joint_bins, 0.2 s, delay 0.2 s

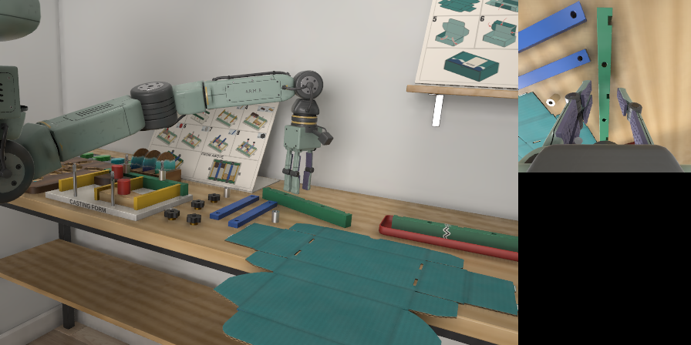R joints 7 107 92 51 -104 -99 -129, 773 -366 917, 0 0 -100, 93 -36 0, 42. Torso joints 577. Base. Camera -207 -740 1173, 87 44 -22, 46 -89 6

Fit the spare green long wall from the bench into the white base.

125 124 128 134 131 132 125 90 128 128 128 128
